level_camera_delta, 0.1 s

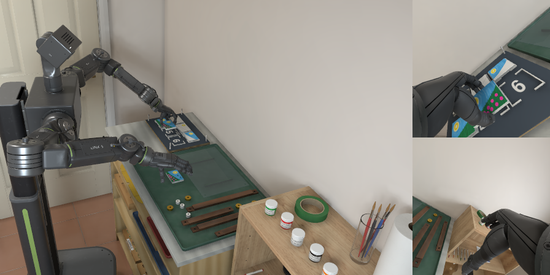R -53 843 1128, 42 91 5, 90 -42 10, 81, tips 13 -10 103, 18 89 104, 3 90 105, -11 90 102, -24 88 86. L -136 1084 1890, 6 100 -2, -89 4 -45, 51, tips 12 -8 104, 20 -72 105, 5 -72 105, -8 -35 47, -18 -35 43. Base. Camera 2000, 3 52 85, 100 -6 0

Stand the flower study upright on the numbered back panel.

R500500500t500500500i500500500m500500500r500500500l500500500 L504531521500500499485t501488499i499507500m500507499r499499500l500500500 B500500500
